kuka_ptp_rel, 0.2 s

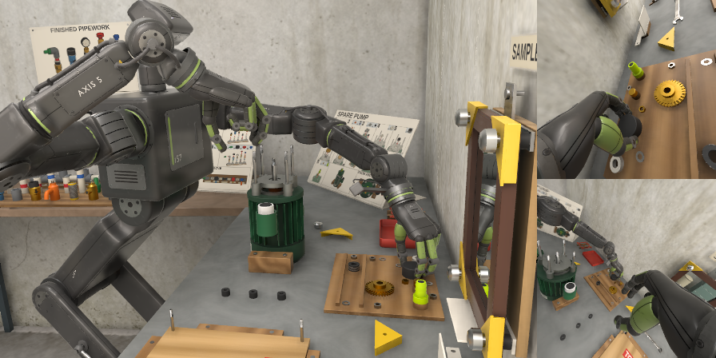R joints 116 84 -80 115 118 -75 7, 374 -283 344, 1 25 -97, 81 56 15, 43, tips 15 18 124, 24 75 125, 6 76 126, -10 40 66, -22 40 60. L joints 85 3 -106 43 103 -38 -7, 653 -35 28, 0 0 -100, -72 70 0, 38, tips 15 -20 124, 24 -72 125, 6 -73 125, -10 -40 62, -21 -39 56. Torso joints 325. Base. Camera 724 -1034 487, -36 90 -25, 93 36 -5

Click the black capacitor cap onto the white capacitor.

R: GRIP(42.4)
L: GRIP(22.6)
L: SET_thumb({thumb_x 0.5, thumb_y -2.3, thumb_z -1.9})
L: SET_index({index_x 0.4, index_y 1.0, index_z -1.0})
L: SET_middle({middle_x 0.2, middle_y 0.9, middle_z 0.0})
L: SET_ring({ring_x 0.0, ring_y 0.1, ring_z -1.4})
L: SET_little({little_x -0.9, little_y 0.0, little_z -0.6})
